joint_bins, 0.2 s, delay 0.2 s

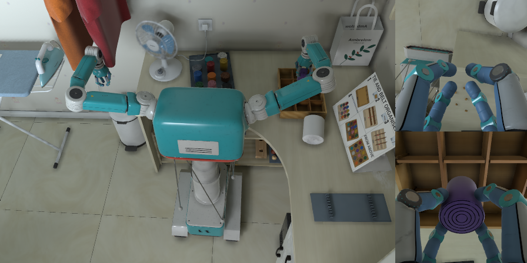R joints 102 96 -101 92 -72 82 57, 445 -521 150, 1 0 -100, -72 69 -1, 45, tips 0 -29 123, 29 0 123, 0 30 123, -29 0 123. L joints 91 127 -82 114 -70 92 60, 278 558 198, -1 1 -100, 60 80 0, 20, tips 0 17 123, 17 0 123, 0 -17 123, -17 0 123. Torso joints 321. Base. Camera -1026 -188 1621, 57 12 -81, 10 -99 -7

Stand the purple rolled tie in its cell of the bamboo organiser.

125 128 127 129 127 124 128 60 128 128 128 128 128 128 128 128 128 128 128 128 128 128 128 128 128 128 128 40 128 128 128 128 128 128 128 128 128 128 128 128 128 128 128 128
